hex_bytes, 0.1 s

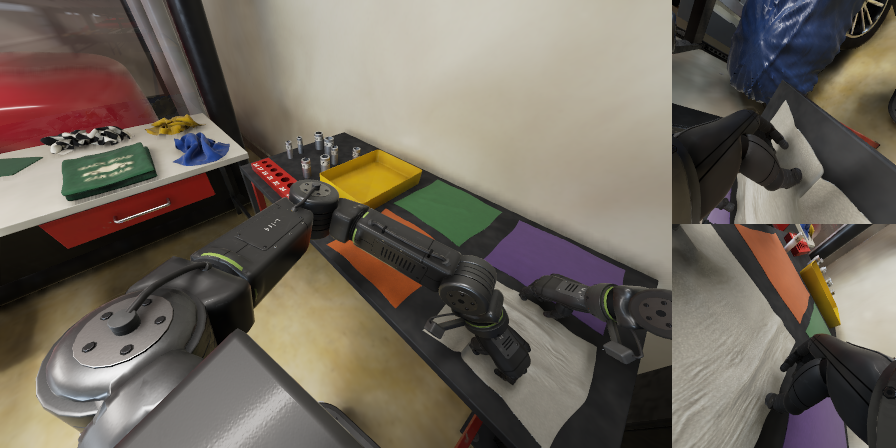R 448 480 238, 21 97 15, -58 0 81, 21, tips 13 16 104, 13 62 105, 5 37 63, -8 34 56, -18 33 50. L 286 480 125, 21 97 14, -58 1 81, 18, tips 13 -17 104, 13 -59 105, 5 -37 62, -8 -34 55, -18 -33 49. Base. Head 36 44. Camera 510, 0 69 72, 100 0 0

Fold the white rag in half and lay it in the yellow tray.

7FF7FF80E800800800BE48007BD80D7FB85180A8008008008017F380D8008008008077FF80F800800800B928008008008017EE7FE800800800800800800800800800800800800800800
